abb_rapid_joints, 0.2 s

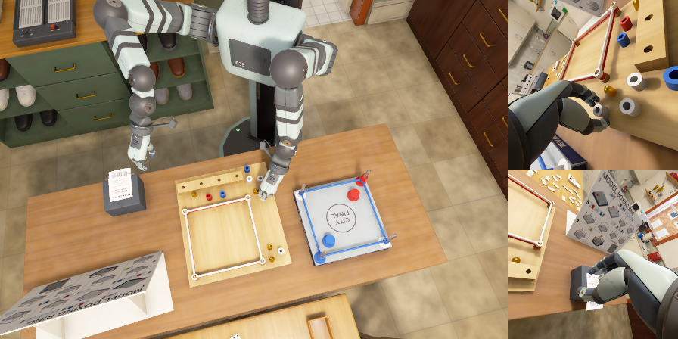R joints 130 33 58 103 59 4 -22, 563 -171 193, 0 1 -100, 100 0 0, 18, tips 13 18 104, 13 61 105, 5 36 62, -8 34 56. L joints 134 -8 -9 128 -16 31 -7, 459 192 30, 0 0 -100, -99 12 0, 32, tips 13 -17 104, 20 -62 105, 6 -62 105, -8 -34 55. Torso joints 756. Base. Camera 846 311 1137, -37 -16 -92, -37 93 -1
T_ROB_R: MoveAbsJ [130.5,33.3,57.6,102.8,59.3,4.0,-21.9], vmax, fine, tool0;
T_ROB_R: g_MoveTo 18.2;
T_ROB_R: Set_thumb [12.8,17.6,104.3];
T_ROB_R: Set_index [12.8,60.6,105.0];
T_ROB_R: Set_middle [5.4,36.2,61.8];
T_ROB_R: Set_ring [-8.4,34.2,55.6];
T_ROB_L: MoveAbsJ [133.9,-7.6,-8.6,128.5,-16.0,31.2,-7.3], vmax, fine, tool0;
T_ROB_L: g_MoveTo 32.5;
T_ROB_L: Set_thumb [12.9,-16.7,104.4];
T_ROB_L: Set_index [19.6,-61.6,105.3];
T_ROB_L: Set_middle [5.7,-62.0,105.4];
T_ROB_L: Set_ring [-8.5,-34.1,55.4];
Set_torso [756.1];
Set_base [0.0,0.0,0.0];

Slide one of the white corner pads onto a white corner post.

T_ROB_R: MoveAbsJ [130.4,33.2,57.6,102.7,59.3,4.0,-21.9], vmax, fine, tool0;
T_ROB_R: g_MoveTo 18.6;
T_ROB_R: Set_thumb [13.3,17.9,104.2];
T_ROB_R: Set_middle [5.4,36.3,62.0];
T_ROB_R: Set_ring [-8.3,34.4,55.1];
T_ROB_L: MoveAbsJ [133.7,-7.6,-8.7,128.1,-16.0,30.9,-7.2], vmax, fine, tool0;
T_ROB_L: g_MoveTo 25.7;
T_ROB_L: Set_thumb [12.9,-21.7,104.4];
T_ROB_L: Set_index [19.6,-56.6,105.3];
T_ROB_L: Set_middle [5.7,-56.5,105.4];
T_ROB_L: Set_ring [-8.5,-34.1,55.2];
